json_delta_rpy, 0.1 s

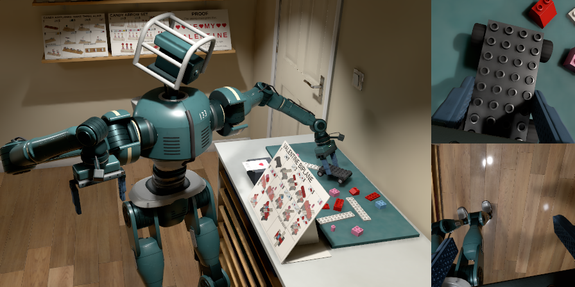R 330 -380 417, 0 0 -100, -2 -100 0, 110. L 114 742 68, 44 13 -89, 31 -95 1, 63. Base. Camera 1366 -686 1136, -75 48 -46, 53 85 1

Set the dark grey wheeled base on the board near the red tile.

{"left": {"position": {"x": 0.3, "y": 0.4, "z": -7.2}, "grip": 0.48}}
